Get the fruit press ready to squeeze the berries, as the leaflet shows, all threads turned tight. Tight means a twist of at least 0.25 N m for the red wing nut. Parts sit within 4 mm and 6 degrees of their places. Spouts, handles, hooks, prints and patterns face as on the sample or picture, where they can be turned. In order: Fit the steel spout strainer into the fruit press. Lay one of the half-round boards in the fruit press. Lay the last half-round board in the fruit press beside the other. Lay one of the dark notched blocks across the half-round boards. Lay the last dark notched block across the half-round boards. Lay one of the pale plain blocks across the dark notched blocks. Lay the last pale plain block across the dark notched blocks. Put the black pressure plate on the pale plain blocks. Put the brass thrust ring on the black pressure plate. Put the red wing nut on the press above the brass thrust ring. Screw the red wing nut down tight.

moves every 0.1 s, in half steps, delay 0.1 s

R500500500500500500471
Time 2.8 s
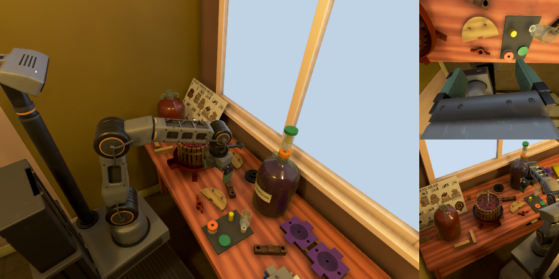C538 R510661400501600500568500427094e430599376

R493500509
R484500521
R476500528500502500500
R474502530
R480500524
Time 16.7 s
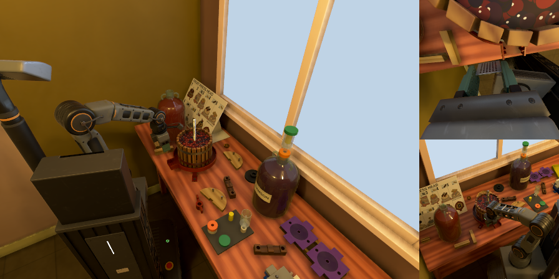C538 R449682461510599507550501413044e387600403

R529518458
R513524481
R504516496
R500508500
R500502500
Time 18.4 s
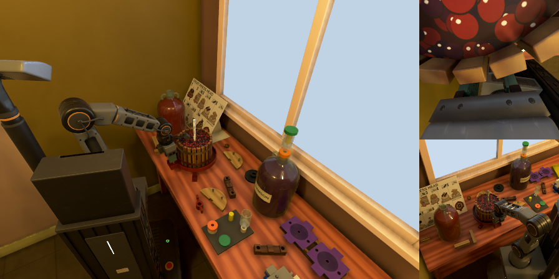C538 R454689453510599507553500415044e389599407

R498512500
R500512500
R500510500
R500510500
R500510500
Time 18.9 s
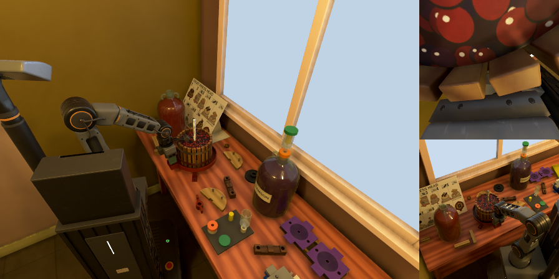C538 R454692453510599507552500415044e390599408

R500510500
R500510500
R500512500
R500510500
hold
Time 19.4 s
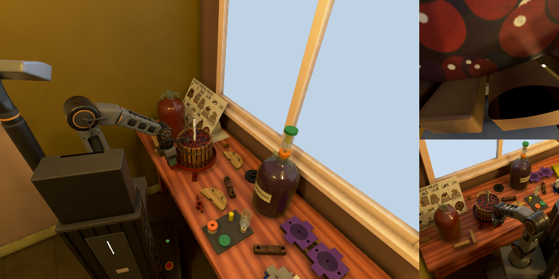C538 R454695453510599507553500415044e392599409

hold
hold
R500500500500500500512
hold
hold
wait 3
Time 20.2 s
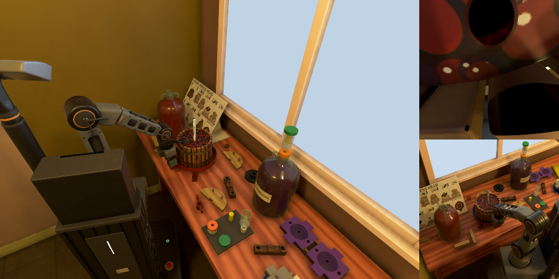C538 R454695453510599507552500415056e392599409

R500496500
R500484500
R502466500500500500538
R506448496500498500500
R518444478500496502500
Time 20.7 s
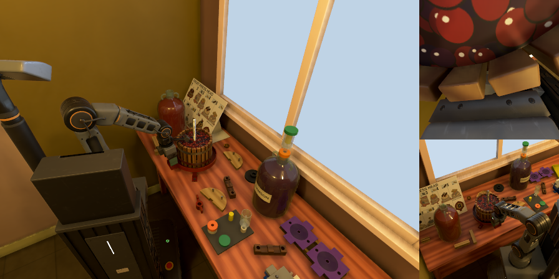C538 R454689453510599507553500415074e389599406

R542460446498492506500
R564482423495488508500
R580500417493488509500
R588510423493488509500
R597520434491490509500
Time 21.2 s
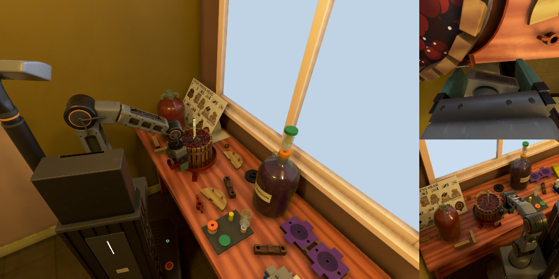C538 R468684437504600504560501420094e391599411

R604526444491492509500
R608528451491492509500
R609528455491492507500
R609528459491494507500
R603530462493494507500
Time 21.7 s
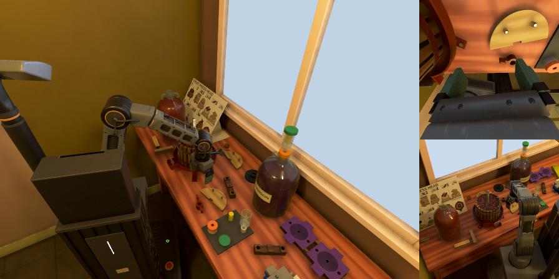C538 R499690421494600496566501425094e426603416

R588534467493494507500
R564534477
R535532489496498500500
R514526495
R504514500
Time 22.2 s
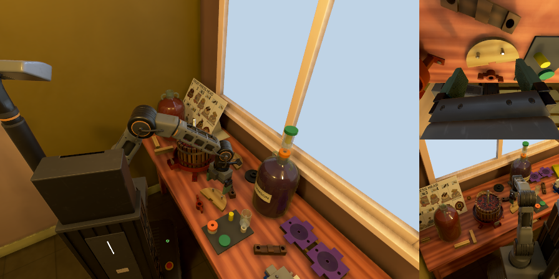C538 R513697415491599492568501427094e441611416

R502506500500500500500
hold
hold
hold
R498508500
R498518498
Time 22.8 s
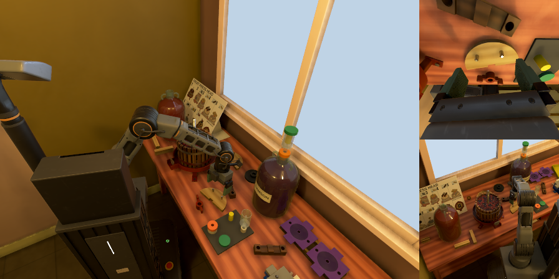C538 R513699415491599492568500427094e442612416

R496534496
R496546496
R496548496
R496542496498500500460
R498530496498500500460
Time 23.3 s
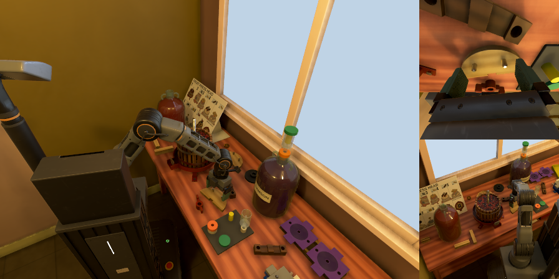C538 R512709414491599492568500427094e445614416

R498520498500500500460
hold
R500504500500500500460
R500502502500500500460
R500502500500500500490
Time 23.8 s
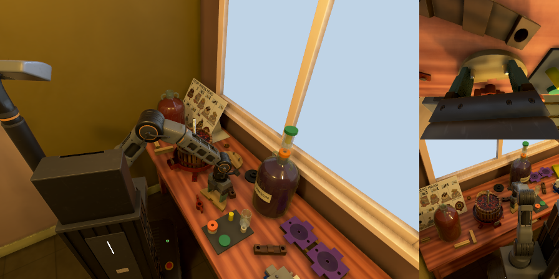C538 R512712414491599491568500427069e447615416

R500502500500500500490
R500502500500500500490
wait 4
R500486500
R500466502
R501438510
R504416522500502500500
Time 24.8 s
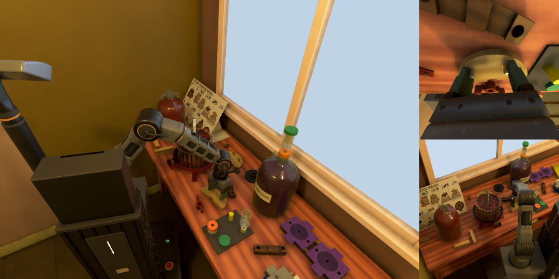C538 R512708414491599491568500427069e446614416

R507396538500504502500
R510384549500504502500
R510382553498504502500
R508382556498504502500
R507386564500506502500
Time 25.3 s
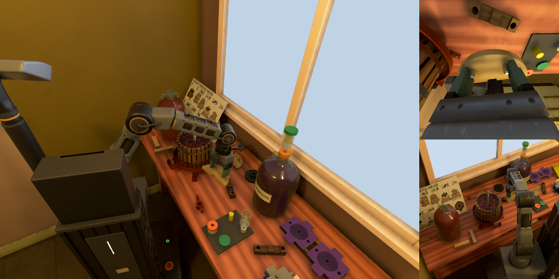C538 R514676427489599491566500424069e438609419

R502394574502508500500
R491418591500510500500
R479444608500512500500
R469472619502512500500
R464490623502514498500
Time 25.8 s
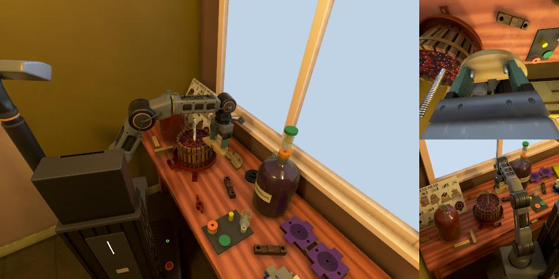C538 R512657449489599492559500419069e437609425

R456498622502514498500
R445502613500512498500
R430508576
R425518538
R447524510
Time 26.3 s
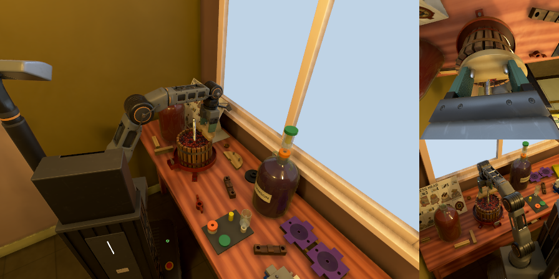C538 R495658476490599493551500414069e430607434

R476526500
R494520498
hold
hold
R500500500
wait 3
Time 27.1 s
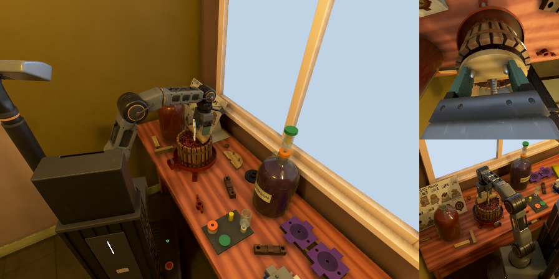C538 R492662476490599494551500414069e427606433

R500502498
R500506496498498502500
R500508496
R500508498500500500500
R500508500
R500508500
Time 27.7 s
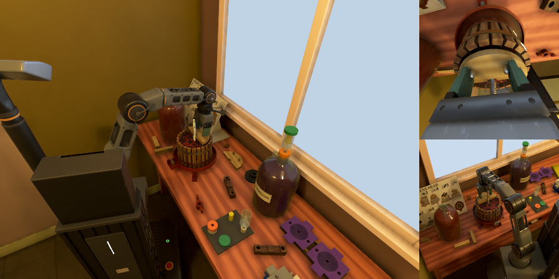C538 R492664476489599493552500415069e427606433

R500510500
R500510500
R500510500
R500510500
R498510500
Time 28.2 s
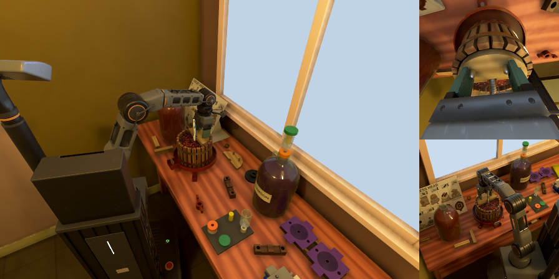C538 R492667476489599493552500415069e428606433

R500510500
R500506500
hold
hold
R500500500500500500511
hold
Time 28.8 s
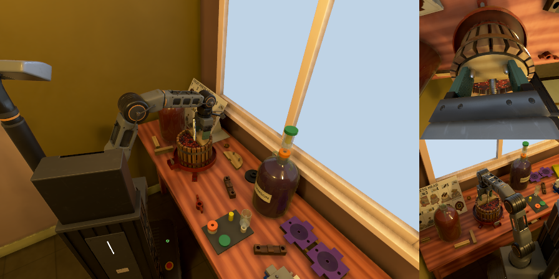C538 R492669476489599494552500415069e428607433

hold
hold
hold
hold
R500498500
R500486500
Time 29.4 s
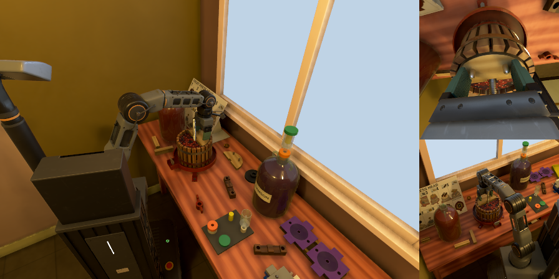C538 R492669476489599494552500415080e428607433

R500468502500498500460
R500446504500496500500
R495436512500490500500
R481460542500468500500
R468496573500446498500
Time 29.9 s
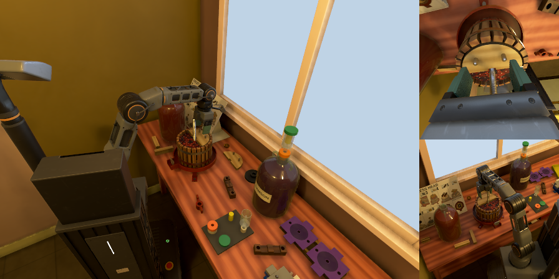C538 R492658477489599493555500416069e427606433

R459522590502434498500
R455532590502430500500
R453542588504428500500
R452552582504430500500
R454560558504440500500
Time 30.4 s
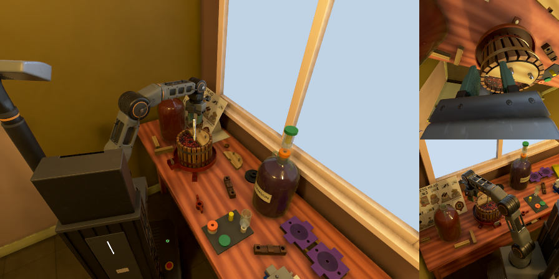C538 R480664501497599490594500467040e425610444

R459564535502450500500
R469552519502466500500
R479534512502478502500
R490516505
hold
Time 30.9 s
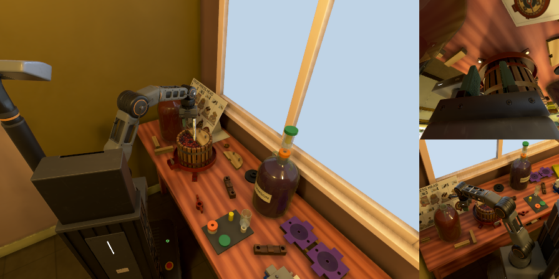C538 R472677509500600491600500501040e423610447

hold
hold
R500496500
R500486500e498484498
R500472500e500468498
R500458500e498456498
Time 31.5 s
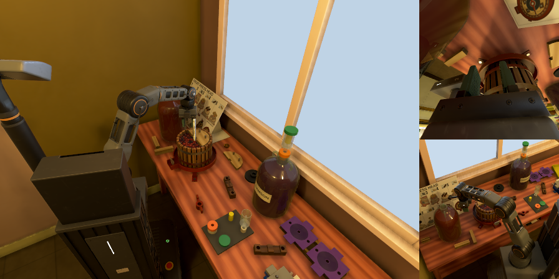C538 R472676509500600491600501501040e423609447

R500448500e498454498
R500444500e498454498
R500452500e498456498
R500456500e500458498
R500460500e500458500
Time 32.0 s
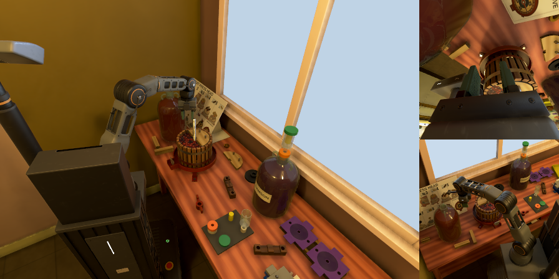C538 R472662509500600491600500501040e423595447

R500458500e500456500
R500458500e500456500
R500458500e500456498
R500462500e500456500
R500472500e500460500
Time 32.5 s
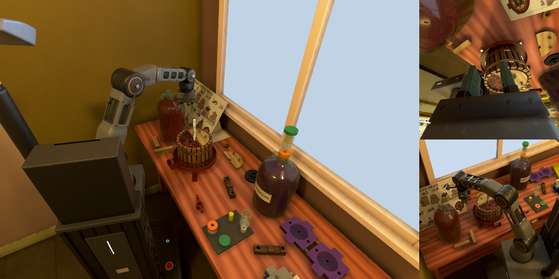C538 R472651509500600491600501501040e423583447

hold
R500498500
hold
hold
hold
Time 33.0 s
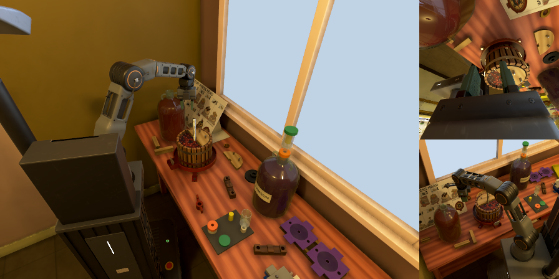C538 R472648509500600491600501501040e423581447

hold
B501500495
B502500486
B503500474
R502500500 B504500463
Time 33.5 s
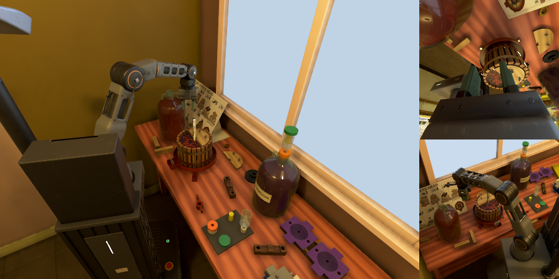C538 R476648507499600491600501498040e425581447

R502500498 B505500453
B506500444
B508500436
R502498500 B509499430
B509499425
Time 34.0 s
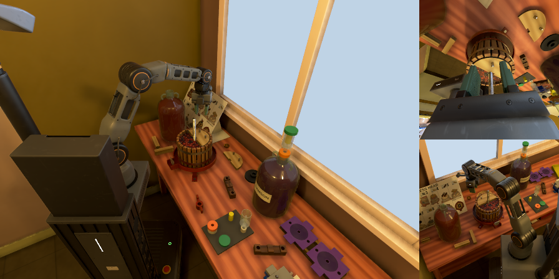C538 R497648492497600491597501477040e434581445

B509499422
R500500498 B509499420
B510499419
B510499419
B509499422
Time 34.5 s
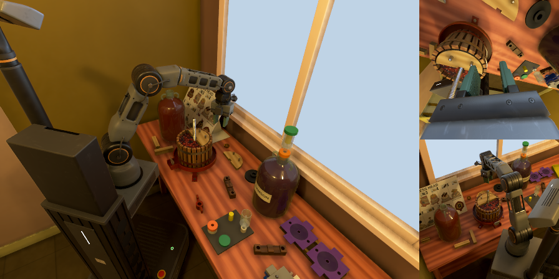C538 R519648465495600493586501449040e446581438

B508499427
B508499433
B508499439
R500500502 B507499447
B505500457
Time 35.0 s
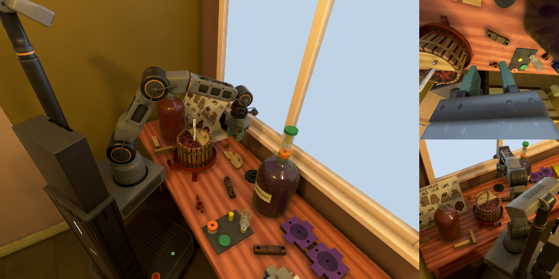C538 R532648439493600494571501430040e453581431

B503500468
R498500502 B502500478
B502500488
hold
hold
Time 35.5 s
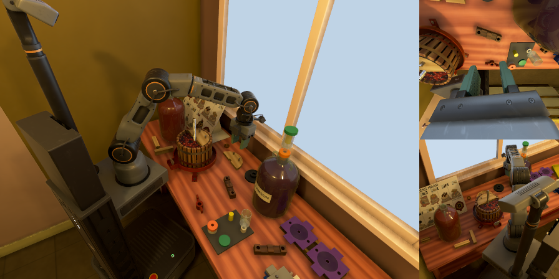C538 R534648431493600495566501425040e455581428

hold
hold
R500502502500498500500
R501508508500492500500
R503518518500482500500
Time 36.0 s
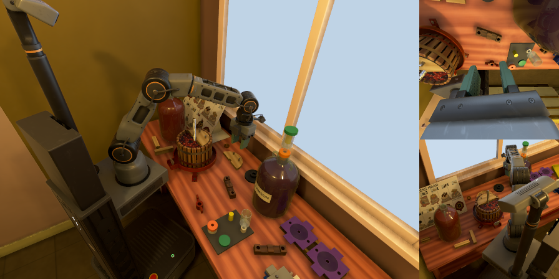C538 R534649432493600494568501427040e455581428

R509534533502466498500
R512550547504452498500
R513562559504440498500
R513570567504432498500
R516574571504428498500
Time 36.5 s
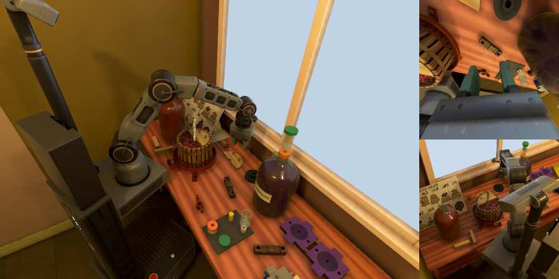C538 R537661443497600494591500459040e459584432

R516574573504426500500
R516572573506426500500
R514574571506428500500
R514574571506428500500
R514576569504428502500
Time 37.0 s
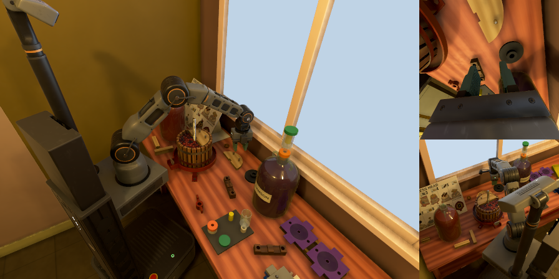C538 R541680462500600497597501525040e468593441

R513572563504436502500
R512566551504448500500
R506552530504468500500
R503536514502486500500
R502520504
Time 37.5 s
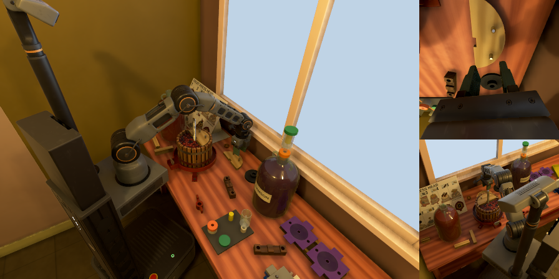C538 R544698476500600500575500566040e476606449

hold
R500500500500500500500
hold
hold
R500508498
R502518498
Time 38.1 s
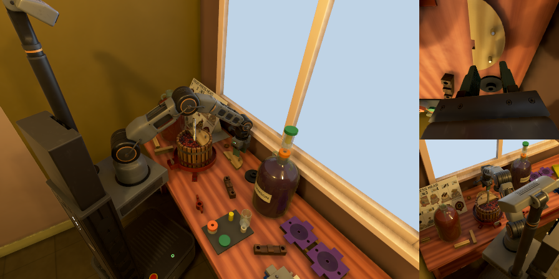C538 R544699476500600500575500566040e476607449

R504534498
R504544500
R502546500
R500542500500500500460
R500530500
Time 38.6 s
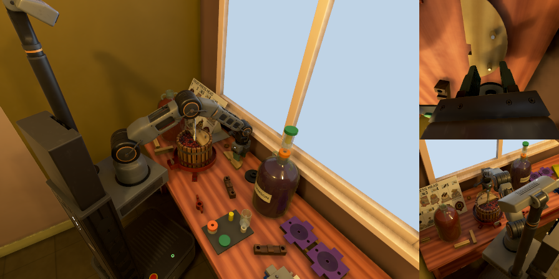C538 R545709475500600500575500566040e480613451

R500520500
hold
R500504500
hold
hold
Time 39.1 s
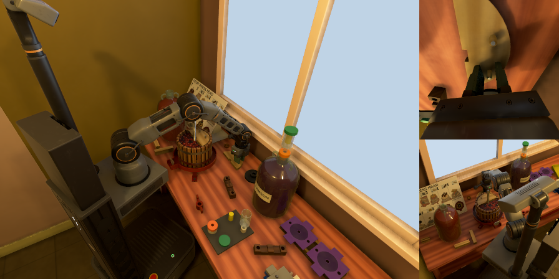C538 R545713475500600500575500566016e480615451

hold
hold
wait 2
R500486498
R498470496500502500500
R485450487500512500500
